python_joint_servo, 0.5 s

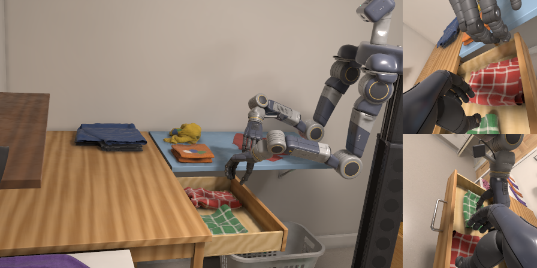R joints -19 28 1 82 35 -90 -65, 466 38 920, 8 5 -100, 4 100 5, 60, tips 15 9 124, 21 84 125, 4 84 125, -13 85 122, -28 87 109. L joints -4 13 18 89 30 -70 -61, 529 184 867, 20 0 -98, -74 66 -15, 30, tips 15 -24 124, 21 -70 125, 4 -68 125, -12 -68 122, -28 -70 109. Torso joints 653. Base. Camera 639 1830 1493, 3 -96 -27, -99 -5 9
right.servo_j([-0.334, 0.489, 0.026, 1.439, 0.612, -1.580, -1.129])
right.gripper.move(0.060)
right.move_thumb(0.015, 0.009, 0.124)
right.move_index(0.021, 0.084, 0.125)
right.move_middle(0.004, 0.084, 0.125)
right.move_ring(-0.013, 0.085, 0.122)
right.move_little(-0.028, 0.087, 0.109)
left.servo_j([-0.075, 0.229, 0.307, 1.552, 0.531, -1.214, -1.056])
left.gripper.move(0.030)
left.move_thumb(0.015, -0.024, 0.124)
left.move_index(0.021, -0.070, 0.125)
left.move_middle(0.004, -0.068, 0.125)
left.move_ring(-0.012, -0.068, 0.122)
left.move_little(-0.028, -0.070, 0.109)
torso.move(0.653)
base.move(0.000, 0.000, 0.000)

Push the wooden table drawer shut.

right.servo_j([-0.250, 0.452, 0.104, 1.623, 0.569, -1.628, -0.942])
left.servo_j([-0.130, 0.056, 0.300, 1.724, 0.438, -1.121, -0.763])
left.gripper.move(0.014)
left.move_thumb(0.015, -0.033, 0.125)
left.move_index(0.021, -0.065, 0.125)
left.move_middle(0.004, -0.058, 0.125)
left.move_ring(-0.012, -0.058, 0.122)
left.move_little(-0.028, -0.060, 0.109)
